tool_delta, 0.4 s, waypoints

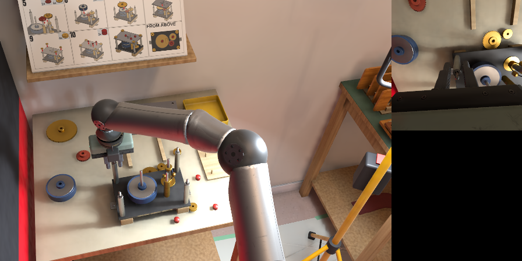R -173 975 736, -2 99 10, 97 0 25, 22. Base. Camera 1100, 5 74 67, 100 -6 0

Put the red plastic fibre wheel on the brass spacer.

R504500468 B500500500
